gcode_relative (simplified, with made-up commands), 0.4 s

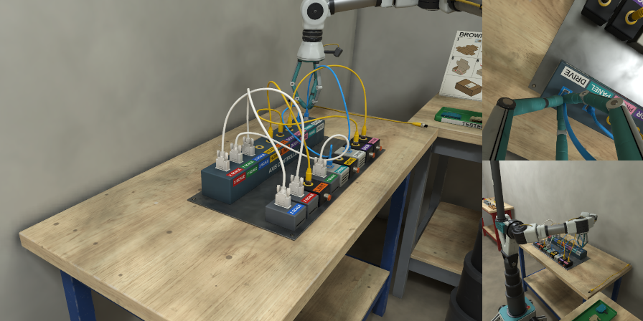R 619 -212 122, 0 0 -100, -1 100 0, 0, tips 0 -5 198, 6 2 198, -7 2 198. Base. Camera 20 1003 532, 53 -74 -41, -82 -58 0

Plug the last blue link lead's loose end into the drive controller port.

G91 G1 X0.0 Y0.0 Z0.0 A0.0 B0.0 C0.0 S7.6
M100 (thumb) 0.0 -10.4 4.5
M100 (index) 13.6 8.4 6.5
M100 (middle) -14.1 8.1 6.2
